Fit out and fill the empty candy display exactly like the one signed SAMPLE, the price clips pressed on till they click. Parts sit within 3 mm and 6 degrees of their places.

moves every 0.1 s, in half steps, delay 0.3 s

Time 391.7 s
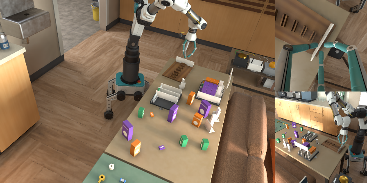C539 R613726649500600500553500585020t500484699i514508700m486508699e551602611

hold
R498512500
R498524500
R498534500
R498532500t500502500i497498500m502499500
R498524502t500504500i495497500m504497500
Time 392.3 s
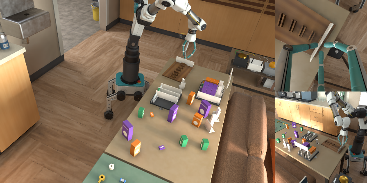C539 R614727650500600500553500585020t500484699i514508700m486508699e552603611

Rt500504500
Rt500504500i495497500m504498500
Rt500504500i495497500m504498500
Rt500504500i495497500m504498500
Rt500499500i499499499m504497500
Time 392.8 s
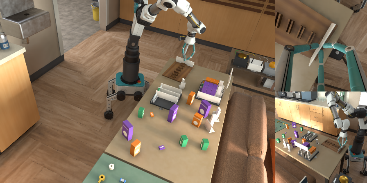C539 R613733649500600500553500585010t500488699i509505700m490506699e555604611

Rt500499500m505497500
Rt500502499i498498499m501499499
R500496502t500510497i488493496m510494495
R498482502t500518493i479488490m518489490
R498460502t500521491i474484486m525485486
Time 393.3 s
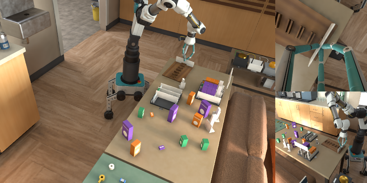C539 R614733649500600500553500585004t500488700i506504699m495503700e555604611

R496422498m524486487
R492388492500498500500i475485487
R483370466
R468372437500498502500e383506467
R452400403500498502500e373526455
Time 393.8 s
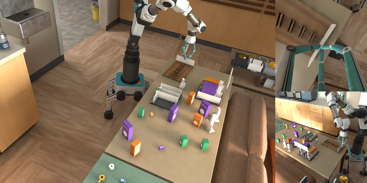C539 R614727649500600500553500585000t500492698i503503699m496503699e549602611

R441432377500496502500e373542453
R433462358
R430478350500496502500
R428486348
R428490348498496502500
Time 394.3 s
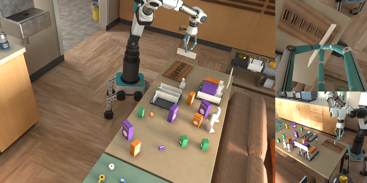C539 R607707634500600501551499586000t500492698i503503699m496503699e524605603

R428490348498496504500
R428490348
R428488348498496502500
R426488348498496502500
R426488348
